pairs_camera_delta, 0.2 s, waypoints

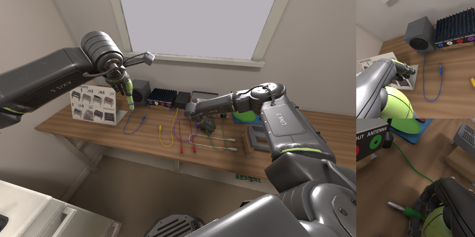R 175 75 729, 2 61 79, 100 3 -5, 0, tips 17 34 106, 19 54 108, 6 44 64, -10 41 57, -22 41 52. L -191 -76 477, 0 73 69, 36 64 -68, 96, tips 15 12 123, 21 -106 124, 4 -106 125, -13 -107 122, -28 -104 102. Base. Head -21 43. Camera 1263, 0 -73 -69

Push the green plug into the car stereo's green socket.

R: position x=+0 y=-4 z=-4 rotation rx=-0.1 ry=+0.1 rz=+0.0 grip=-1 thumb thumb_x=+3 thumb_y=+18 thumb_z=-12 index index_x=+5 index_y=-22 index_z=-17 middle middle_x=+0 middle_y=+0 middle_z=+0 ring ring_x=+0 ring_y=+1 ring_z=-1 little little_x=+0 little_y=+0 little_z=+0 | L: position x=+0 y=+0 z=+0 rotation rx=+0.1 ry=+0.0 rz=+0.0 | base forward=+0 left=+0 turn_left=+0.0
